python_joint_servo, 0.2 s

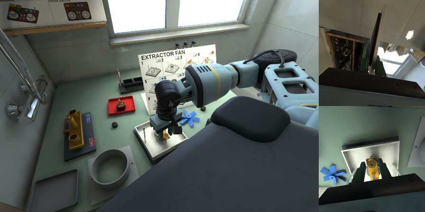R joints 94 65 -101 126 -102 78 67, 346 -288 69, 0 0 -100, 8 100 0, 36. L joints 45 86 -124 109 -115 -79 -110, 211 388 23, 87 -50 0, 0 1 100, 16. Torso joints 507. Base. Head -39 43. Camera 92 -52 557, 57 -46 -69, -63 -78 0
right.servo_j([1.642, 1.127, -1.760, 2.191, -1.777, 1.369, 1.166])
right.gripper.move(0.036)
left.servo_j([0.789, 1.495, -2.166, 1.906, -2.009, -1.379, -1.915])
left.gripper.move(0.016)
torso.move(0.507)
base.move(0.000, 0.000, 0.000)
head.move(-0.678, 0.757)

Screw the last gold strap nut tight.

right.servo_j([1.641, 1.127, -1.759, 2.192, -1.779, 1.370, 0.696])
left.servo_j([0.788, 1.493, -2.166, 1.904, -2.010, -1.385, -1.915])
left.gripper.move(0.000)
